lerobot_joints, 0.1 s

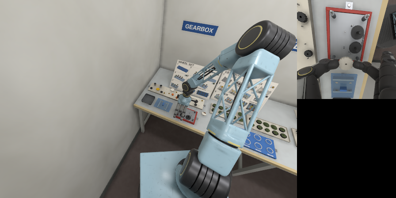R joints 35 48 26 118 -46 27 -126, 599 -125 53, -3 1 -100, -89 46 3, 35, tips 0 -32 158, 30 110 169, 0 27 160, -30 106 170. Torso joints 599. Base. Camera 15 199 930, 63 -3 -78, -5 -100 0
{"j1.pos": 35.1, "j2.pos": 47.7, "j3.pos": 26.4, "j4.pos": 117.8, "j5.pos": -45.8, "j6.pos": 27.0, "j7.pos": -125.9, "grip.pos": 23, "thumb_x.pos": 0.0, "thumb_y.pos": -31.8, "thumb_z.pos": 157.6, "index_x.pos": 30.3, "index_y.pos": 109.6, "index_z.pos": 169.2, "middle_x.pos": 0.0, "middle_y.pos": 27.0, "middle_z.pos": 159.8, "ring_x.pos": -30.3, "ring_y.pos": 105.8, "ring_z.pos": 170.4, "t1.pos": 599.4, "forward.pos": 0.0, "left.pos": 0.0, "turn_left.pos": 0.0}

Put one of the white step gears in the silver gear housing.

{"j1.pos": 35.2, "j2.pos": 47.9, "j3.pos": 24.9, "j4.pos": 119.3, "j5.pos": -46.6, "j6.pos": 25.2, "j7.pos": -124.7, "grip.pos": 14, "thumb_x.pos": 0.0, "thumb_y.pos": -29.1, "thumb_z.pos": 156.8, "index_x.pos": 30.3, "index_y.pos": 113.6, "index_z.pos": 166.1, "middle_x.pos": 0.0, "middle_y.pos": 23.0, "middle_z.pos": 158.4, "ring_x.pos": -30.3, "ring_y.pos": 105.9, "ring_z.pos": 170.3, "t1.pos": 599.4, "forward.pos": 0.3, "left.pos": 0.0, "turn_left.pos": 0.0}
